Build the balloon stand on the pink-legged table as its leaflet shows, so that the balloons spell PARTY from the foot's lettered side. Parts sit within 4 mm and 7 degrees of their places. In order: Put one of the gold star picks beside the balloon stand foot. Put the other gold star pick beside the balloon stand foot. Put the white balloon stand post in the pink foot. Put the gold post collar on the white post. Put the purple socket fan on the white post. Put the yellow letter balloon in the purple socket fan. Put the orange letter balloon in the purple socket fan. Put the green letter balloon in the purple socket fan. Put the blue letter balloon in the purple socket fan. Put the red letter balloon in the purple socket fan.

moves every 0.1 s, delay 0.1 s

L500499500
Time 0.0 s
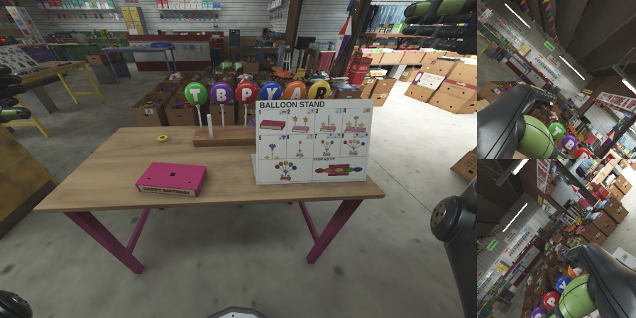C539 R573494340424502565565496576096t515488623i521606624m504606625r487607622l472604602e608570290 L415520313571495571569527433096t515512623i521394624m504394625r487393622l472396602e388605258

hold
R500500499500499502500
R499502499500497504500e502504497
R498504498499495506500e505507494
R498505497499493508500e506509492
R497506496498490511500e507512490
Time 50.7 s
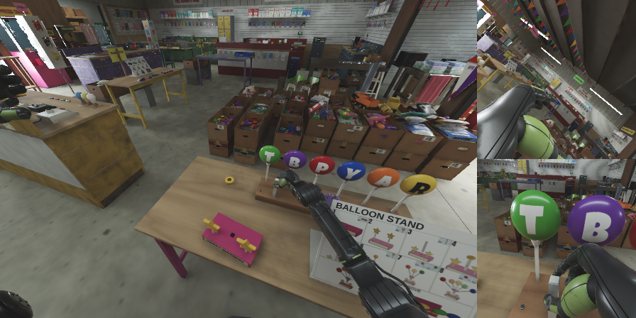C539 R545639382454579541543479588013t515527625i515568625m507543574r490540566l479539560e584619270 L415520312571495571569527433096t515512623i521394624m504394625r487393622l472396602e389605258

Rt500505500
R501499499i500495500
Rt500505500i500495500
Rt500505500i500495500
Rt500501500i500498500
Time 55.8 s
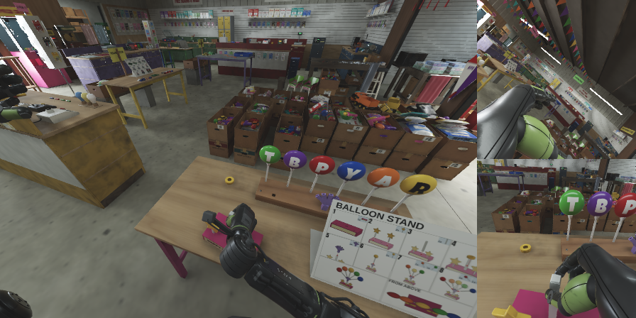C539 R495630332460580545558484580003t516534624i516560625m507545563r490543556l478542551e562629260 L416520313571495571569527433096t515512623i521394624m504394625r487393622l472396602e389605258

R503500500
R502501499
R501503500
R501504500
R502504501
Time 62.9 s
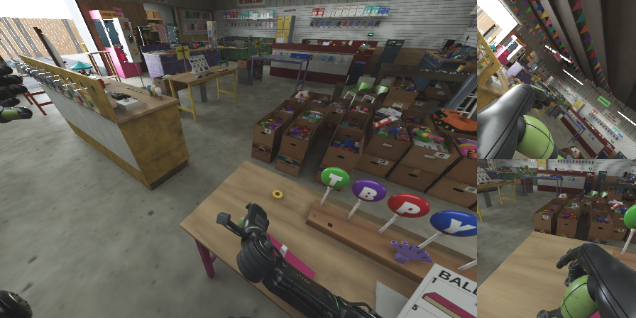C539 R504626329460580544557484581049t515503624i516590625m506543574r490540566l478539559e571629259 L416520313571495571569527433096t515512623i521394624m504394625r487393622l472396602e389605258

R524493516499499502500
R531496522498499503500
R536501528498499503500e529490504
R538506532499500503500e531488503
R538511533499500503500
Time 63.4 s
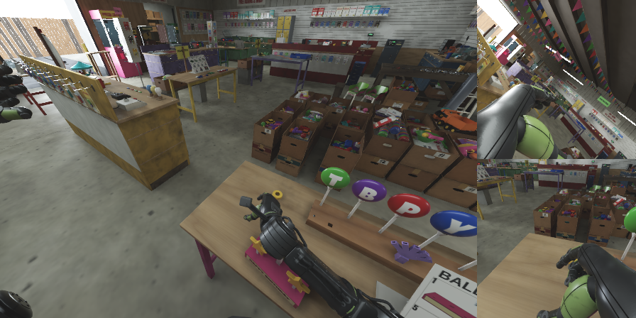C539 R516624339457580541556488582049t515503624i516590625m506543574r490540566l478539559e580626261 L416520313571495571569527433096t515512623i521394624m504394625r487393622l472396602e389605258

R537514532499499503500
R535518531499499503500
R534521531499500502500
R532523531499500502500
R532525531499500502500e511491506
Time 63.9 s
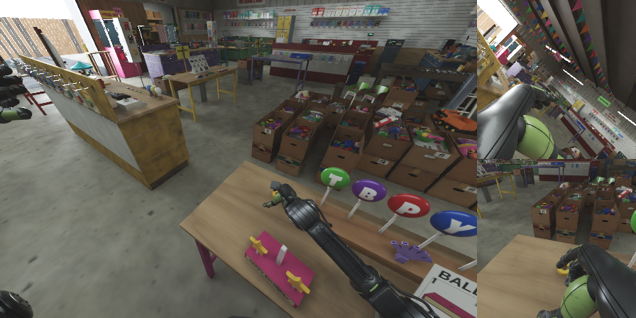C539 R537635359452579539556494583049t515503624i516590625m506543574r490540566l478539559e593620262 L415520313571495571569527433096t515512623i521394624m504394625r487393622l472396602e389605258

R531527530499500502500
R529528529499499502500
R528530529500499502500
R526531527500500502500
R521529523499500502500
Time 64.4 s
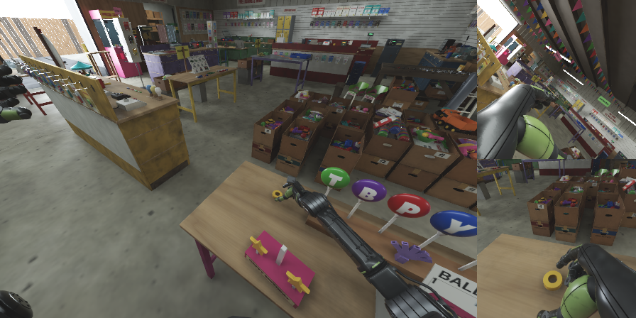C539 R551648375448577537555497583049t515503624i516590625m506543574r490540566l478539559e595616266 L415520313571495571569527433096t515512623i521394624m504394625r487393622l472396602e389605258

R517525520
R511519514
R506513508499500500500
R502507504
R501501501500500500500
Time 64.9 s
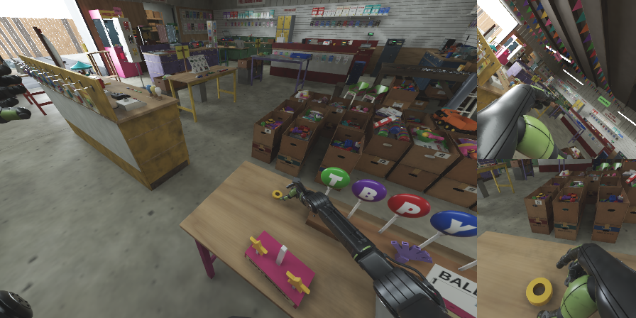C539 R559660385446577535555500583049t515503624i516590625m506543574r490540566l478539559e592613273 L415520312571495571569527433096t515512623i521394624m504394625r487393622l472396602e389605257

hold
hold
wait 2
R500500499
hold
R500500499
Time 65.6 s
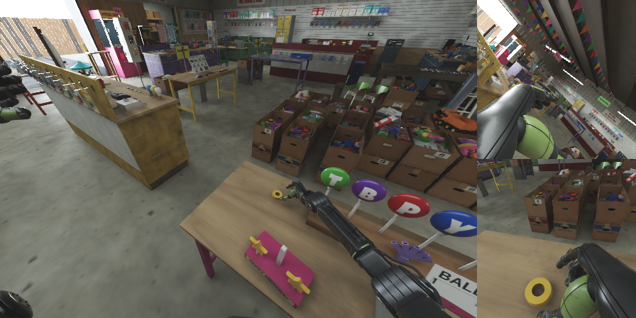C539 R559661385446577535555500583049t515503624i516590625m506543574r490540566l478539559e591613274 L415520312571495571569527433096t515512623i521394624m504394625r487393622l472396602e389605258

hold
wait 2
R497502501
R493507503
R489513507
R487517509
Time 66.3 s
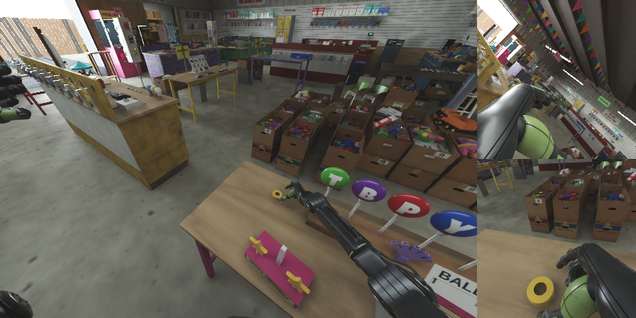C539 R558663386446577535555500583049t515503624i516590625m506543574r490540566l478539559e589613275 L415520312571495571569527433096t515512623i521394624m504394625r487393622l472396602e388605258

R488515507
R492510505t500507500i500494500
R496507502
R498503501i500494500
R500501500t500505500i500494500
